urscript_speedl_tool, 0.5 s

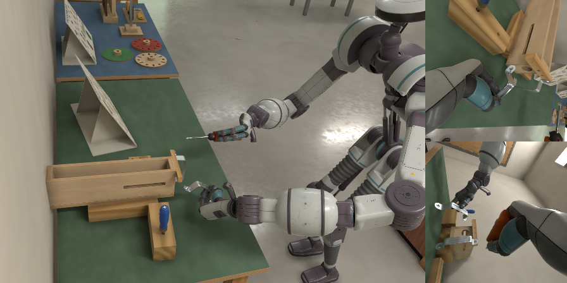R 141 889 1231, -92 14 -37, 25 -52 -82, 36, tips 27 30 154, 30 87 155, 5 85 154. L 110 997 1028, -13 22 97, 63 -73 26, 2, tips 21 -42 153, 28 -64 154, 6 -65 153. Base. Camera 1888, 8 60 80, 99 -13 0

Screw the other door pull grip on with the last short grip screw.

speedl(in_tool([0.001, -0.001, 0.001, 0.00, 0.00, 0.00]), a=5) # right
rq_move(211) # right
set_thumb([0.000, 0.000, 0.000]) # right
set_index([0.000, 0.000, 0.000]) # right
set_middle([0.000, 0.000, 0.000]) # right
speedl(in_tool([-0.018, 0.010, 0.006, -0.07, 0.10, -0.35]), a=5) # left
rq_move(255) # left
set_thumb([0.000, 0.000, 0.000]) # left
set_index([0.000, 0.000, 0.000]) # left
set_middle([0.000, 0.000, 0.000]) # left
set_base([0.000, 0.000, 0.000])
